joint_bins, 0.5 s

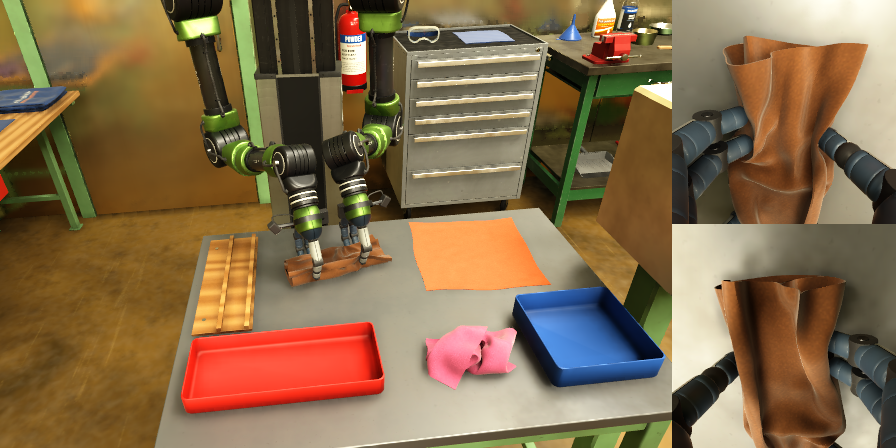R joints -39 4 105 -11 -71 -163, 455 56 877, -1 0 -100, -93 -37 1, 60, tips 0 -38 145, 12 36 147, -12 40 147. L joints -18 -14 123 -25 -78 -141, 409 161 878, -1 0 -100, 93 38 -1, 49, tips 0 33 145, 12 -35 147, -12 -31 146. Torso joints 658. Base. Camera 1353 162 1560, -84 -4 -54, -3 100 -4

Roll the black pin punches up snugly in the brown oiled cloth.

128 128 128 128 128 128 90 128 128 128 128 128 128 128 128 128 128 128 128 128 128 128 68 128 128 128 128 128 128 128 128 128 128 128 128 128
